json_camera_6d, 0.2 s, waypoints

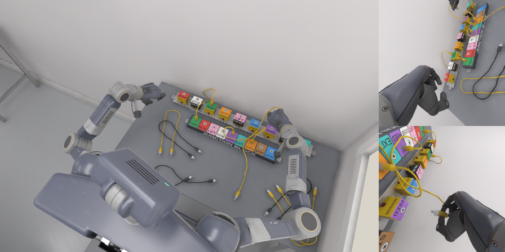R 418 -44 1220, 44 -31 84, -77 -61 19, 2, tips 17 35 106, 19 57 108, 6 45 63, -11 43 55, -23 42 51. L -162 -118 1225, 1 23 97, -91 40 -9, 10, tips 17 -29 106, 17 -65 108, 6 -43 74, -10 -40 66, -21 -39 59. Base. Camera 1236, -3 -49 -87
{"right": {"position": [0.418, -0.044, 1.220], "rotation": [-0.454, 0.734, 0.505, -0.774, -0.606, 0.185], "gripper": 0.002, "thumb": [0.017, 0.035, 0.106], "index": [0.019, 0.057, 0.108], "middle": [0.006, 0.045, 0.063], "ring": [-0.011, 0.043, 0.055], "little": [-0.023, 0.042, 0.051]}, "left": {"position": [-0.162, -0.118, 1.225], "rotation": [0.408, 0.888, -0.212, -0.913, 0.398, -0.088], "gripper": 0.010, "thumb": [0.017, -0.029, 0.106], "index": [0.017, -0.065, 0.108], "middle": [0.006, -0.043, 0.074], "ring": [-0.010, -0.040, 0.066], "little": [-0.021, -0.039, 0.059]}, "base": [0.000, 0.000, 0.000]}

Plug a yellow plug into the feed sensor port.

{"right": {"position": [0.424, -0.034, 1.262], "rotation": [-0.399, 0.594, 0.699, -0.685, -0.700, 0.203], "gripper": 0.000, "thumb": [0.020, 0.054, 0.094], "index": [0.022, 0.039, 0.096], "middle": [0.006, 0.044, 0.062], "ring": [-0.011, 0.043, 0.055], "little": [-0.021, 0.042, 0.051]}, "left": {"position": [-0.162, -0.118, 1.225], "rotation": [0.407, 0.891, -0.202, -0.914, 0.397, -0.089], "gripper": 0.011, "thumb": [0.017, -0.029, 0.106], "index": [0.017, -0.065, 0.107], "middle": [0.006, -0.043, 0.074], "ring": [-0.010, -0.040, 0.065], "little": [-0.021, -0.039, 0.059]}, "base": [0.000, 0.000, 0.000]}
